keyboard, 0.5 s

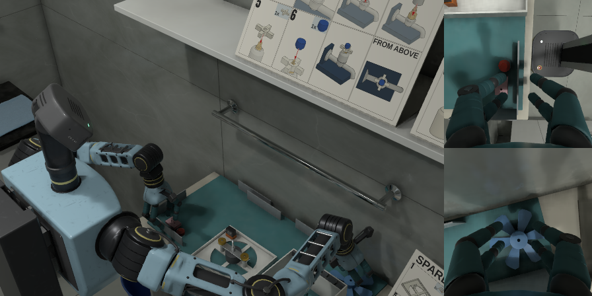R 305 1202 1020, 34 92 18, 48 0 -88, 46, tips 18 -31 131, 19 31 131, -19 31 131, -19 -31 131. L -231 1195 1239, 12 99 -12, -73 0 -69, 36, tips 19 26 131, 19 -26 131, -19 -26 131, -19 26 131. Camera 1264, -3 60 80, 100 5 0

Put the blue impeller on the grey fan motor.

R> d5 f21 x1
